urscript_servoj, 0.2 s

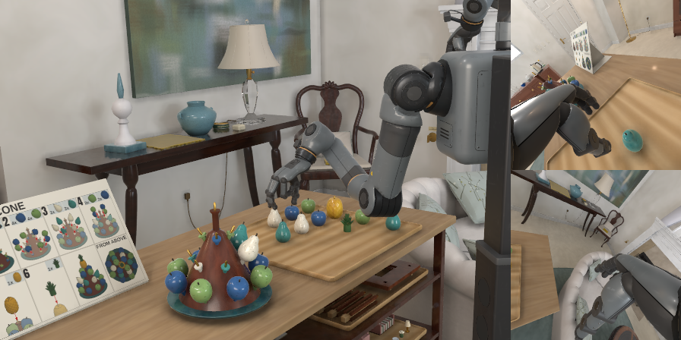R joints 84 56 -43 99 -111 99 -126, 545 -64 505, 0 0 -100, 100 0 0, 96, tips 17 -13 122, 29 106 123, 6 107 125, -18 107 121. L joints 7 9 14 99 -35 -114 97, 406 494 143, 2 8 -100, 53 -85 -5, 62, tips 17 -7 124, 27 -86 125, 6 -86 125, -13 -40 67. Torso joints 750. Base. Camera -1316 632 645, 97 -3 -23, -4 -100 -4
servoj([1.4692, 0.9741, -0.7463, 1.7325, -1.9439, 1.7316, -2.1959]) # right
rq_move(0) # right
set_thumb([0.017, -0.013, 0.122]) # right
set_index([0.029, 0.106, 0.123]) # right
set_middle([0.006, 0.107, 0.125]) # right
set_ring([-0.018, 0.107, 0.121]) # right
servoj([0.1203, 0.1486, 0.2488, 1.7222, -0.6185, -1.9844, 1.6859]) # left
rq_move(90) # left
set_thumb([0.017, -0.007, 0.124]) # left
set_index([0.027, -0.086, 0.125]) # left
set_middle([0.006, -0.086, 0.125]) # left
set_ring([-0.013, -0.040, 0.067]) # left
set_torso([0.750])
set_base([0.000, 0.000, 0.0000])

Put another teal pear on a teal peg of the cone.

servoj([1.4699, 0.9741, -0.7458, 1.7337, -1.9427, 1.7335, -2.1949]) # right
servoj([0.1870, 0.1609, 0.2664, 1.5644, -0.5628, -1.9054, 1.7011]) # left
set_thumb([0.017, -0.006, 0.124]) # left
set_base([0.000, 0.000, 0.0004])
